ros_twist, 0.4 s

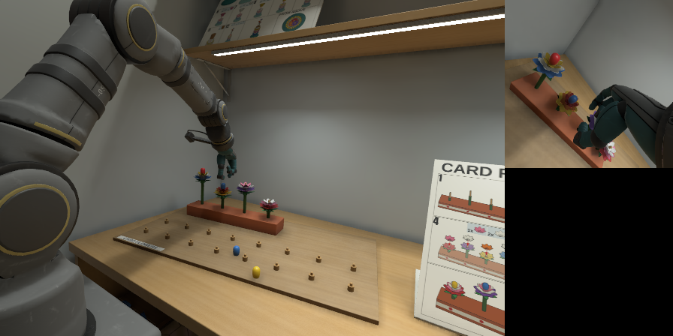R 590 143 151, -1 -1 -100, 99 17 -1, 16, tips 14 19 90, 14 60 91, 6 37 62. Base. Camera -11 -340 314, 83 54 -16, 55 -83 5

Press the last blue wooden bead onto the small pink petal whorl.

twist: {linear: {x: -0.139, y: -0.152, z: -0.072}, angular: {x: 0.01, y: -0.02, z: -0.29}}
gripper: {position: 0.016}
thumb: {thumb_x: 0.000, thumb_y: 0.000, thumb_z: 0.000}
index: {index_x: 0.000, index_y: 0.000, index_z: 0.000}
middle: {middle_x: 0.000, middle_y: 0.000, middle_z: 0.000}
cmd_vel: {linear: {x: 0.000, y: 0.000}, angular: {z: 0.000}}
